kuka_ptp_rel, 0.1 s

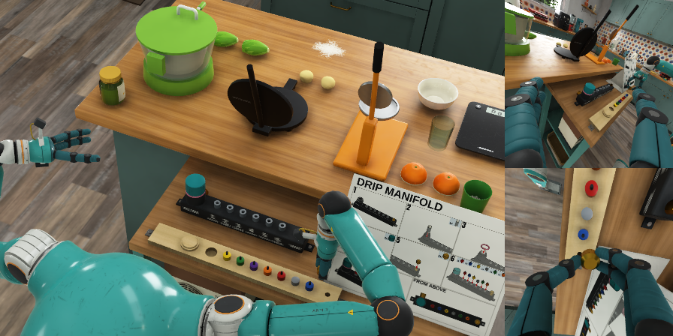R joints 103 104 -61 123 -73 90 -148, 420 -336 889, 1 1 -100, 97 26 1, 18, tips 0 -18 145, 12 17 146, -12 17 146. L joints 33 49 59 133 -72 80 -81, 406 301 1054, 65 -75 -14, -68 -65 33, 126, tips 0 75 145, 12 -74 147, -12 -74 147. Torso joints 334. Base. Camera -696 -577 2365, 66 26 -71, 40 -92 3

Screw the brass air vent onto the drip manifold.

R: PTP_REL {A1 0.63, A2 -4.70, A3 0.55, A4 -2.09, A5 -0.94, A6 1.25, A7 2.67}
R: GRIP(3.2)
L: PTP_REL {A1 0.00, A2 0.02, A3 0.00, A4 0.06, A5 -0.01, A6 -0.02, A7 0.06}
